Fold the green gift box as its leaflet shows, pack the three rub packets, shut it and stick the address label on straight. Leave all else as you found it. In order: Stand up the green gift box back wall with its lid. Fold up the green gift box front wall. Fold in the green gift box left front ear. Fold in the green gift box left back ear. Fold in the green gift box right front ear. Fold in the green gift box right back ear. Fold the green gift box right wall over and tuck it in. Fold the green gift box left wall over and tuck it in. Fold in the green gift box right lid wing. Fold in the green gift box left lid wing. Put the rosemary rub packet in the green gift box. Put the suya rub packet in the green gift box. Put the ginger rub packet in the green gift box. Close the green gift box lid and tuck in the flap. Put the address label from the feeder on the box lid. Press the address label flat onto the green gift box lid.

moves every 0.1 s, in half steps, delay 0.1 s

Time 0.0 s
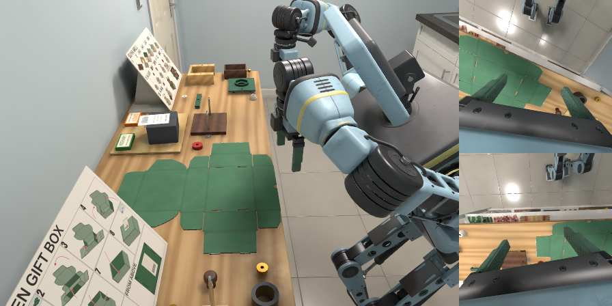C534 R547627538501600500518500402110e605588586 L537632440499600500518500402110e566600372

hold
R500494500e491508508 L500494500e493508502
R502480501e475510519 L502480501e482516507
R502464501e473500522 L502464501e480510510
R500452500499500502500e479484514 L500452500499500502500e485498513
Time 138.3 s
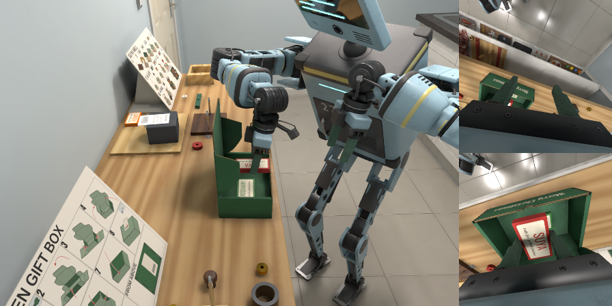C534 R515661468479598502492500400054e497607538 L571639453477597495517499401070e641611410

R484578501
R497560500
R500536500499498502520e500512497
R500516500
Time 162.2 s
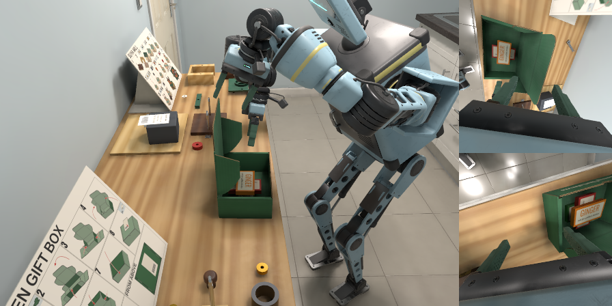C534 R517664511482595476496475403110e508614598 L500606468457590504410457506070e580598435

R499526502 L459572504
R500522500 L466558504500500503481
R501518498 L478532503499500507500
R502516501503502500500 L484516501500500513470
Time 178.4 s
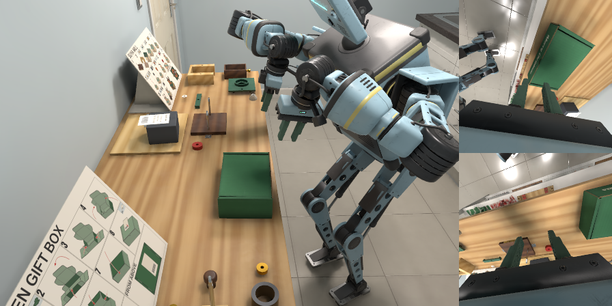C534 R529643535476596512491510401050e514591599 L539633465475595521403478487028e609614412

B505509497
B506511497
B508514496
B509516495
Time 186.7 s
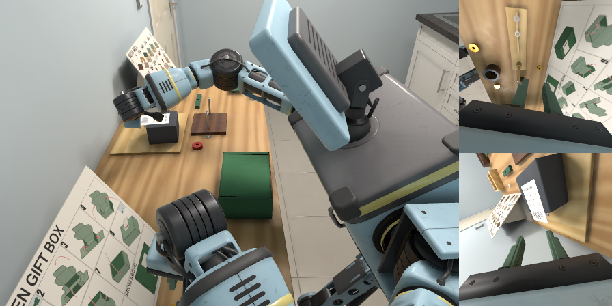C534 R421646531486554583493583445044e499600511 L479634348482595527404478514028e532614278

R496544502537508508500
R494542501538508509500
R497542500537506508500
R498538503535506507500e479564468
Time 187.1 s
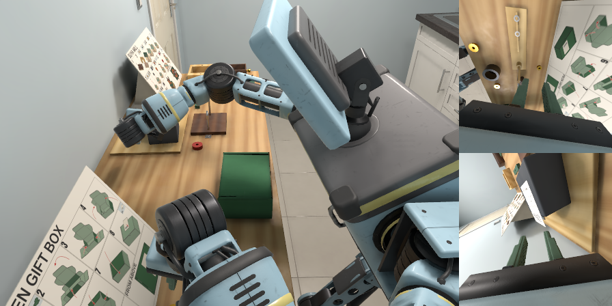C534 R420654532488530595485594469034e494611505 L479634348482595527404478514028e532614278

R497532518531506506500
R497526533524504506497
R497512543516502502500e500538503
R496506548510502500500e504532508
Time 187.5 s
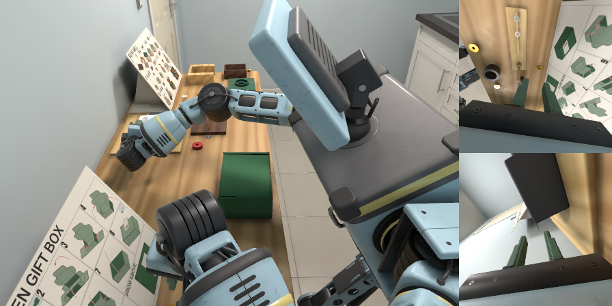C534 R419661536491507599480598492034e490623500 L479634348482595527404478514028e532614278

R495504549507502501500e507524508
R496504545e504522511
R498504529503500500500e504516508
hold
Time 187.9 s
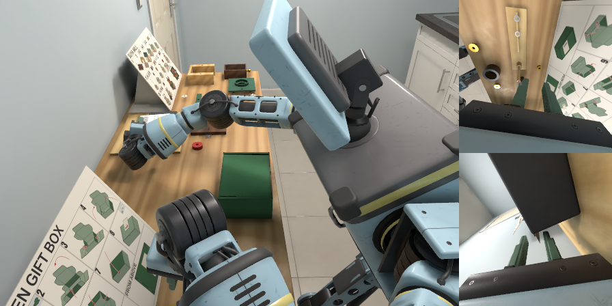C534 R418662546492501600479598498031e491629502 L479634348482595527404478514028e532615278

hold
R500498497500500500469
hold
R500500500
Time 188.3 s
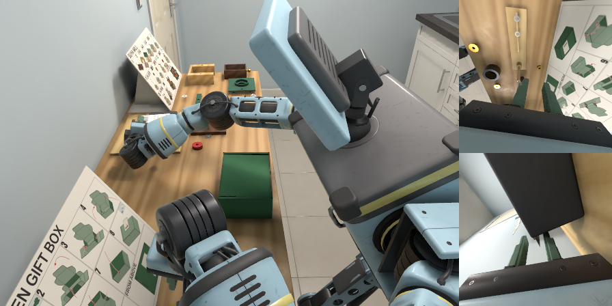C534 R418662547492500600479598499025e492630502 L479634348482595527404478514028e532614278

hold
hold
hold
hold
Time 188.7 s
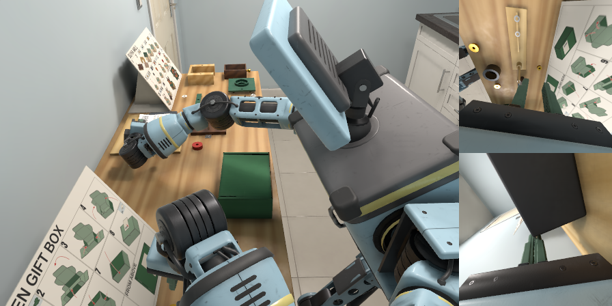C534 R418662547493499600479598499000e492630502 L479634348482595527404478514028e532614278

hold
R500498500498498506500
R502488501496498512500
R514474501
R528462504500500503500
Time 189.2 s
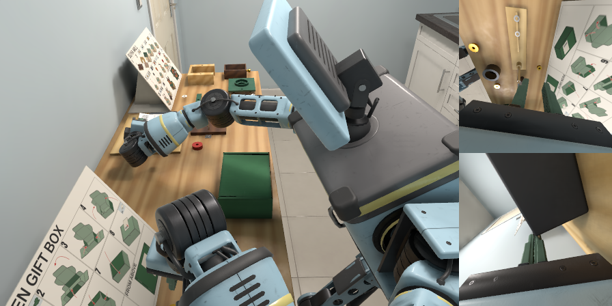C534 R419660547492501600474597497000e492628503 L479634348482595527404478514028e532614278

R544456506
R546448506
R546442506
R542438505
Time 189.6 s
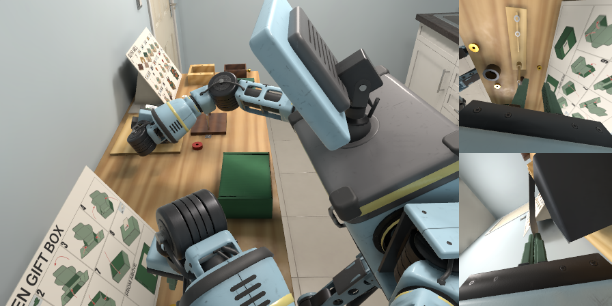C534 R428650548492500600474597497000e498619514 L479633348482595527404478514028e532614278

R536434503e531454534
R528436504
R514460501
R504490501
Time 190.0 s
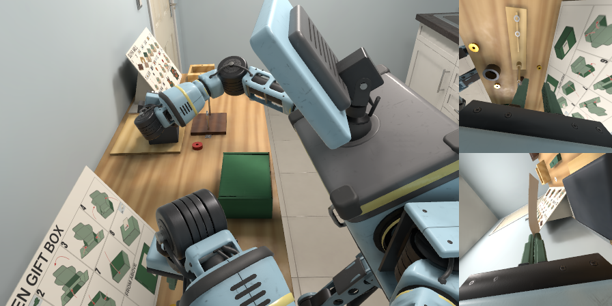C534 R435636549492501600474597497000e505610522 L479633348482595527404478514028e532614278

hold
hold
hold
hold
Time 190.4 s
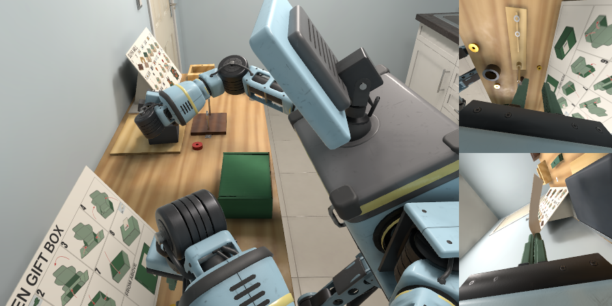C534 R435636549492500600474597497000e505609523 L479634348482595527404478514028e532614278

R500500500
hold
R502500501
hold
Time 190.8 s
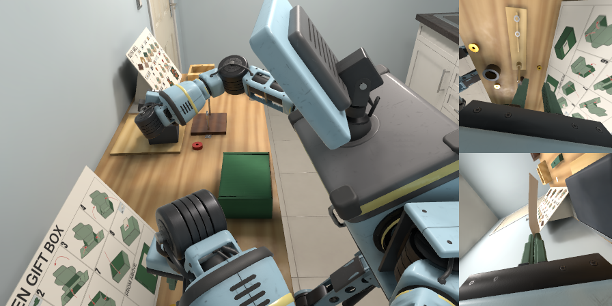C534 R435636549492500600474597498000e505609523 L479634348482595527404478514028e532614278

hold
hold
B497499496
B486495485
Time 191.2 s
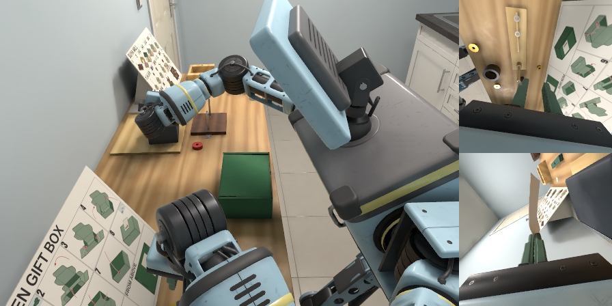C534 R435636549492500600474597498000e506609523 L479634348482595527404478514028e532614278

B471489469
B459485455
B451483447
B448482445
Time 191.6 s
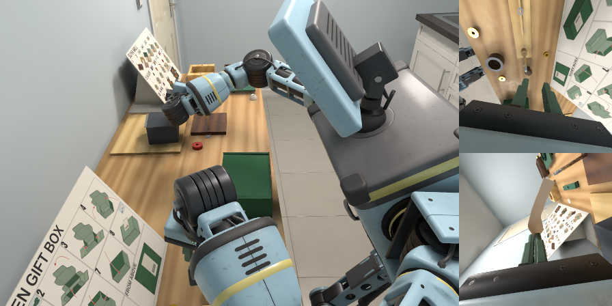C534 R464636571503501600474597500000e526609535 L486634367485595529406478525028e532614288

B451483447
R498498496 B460486456
B472490469
B486495485
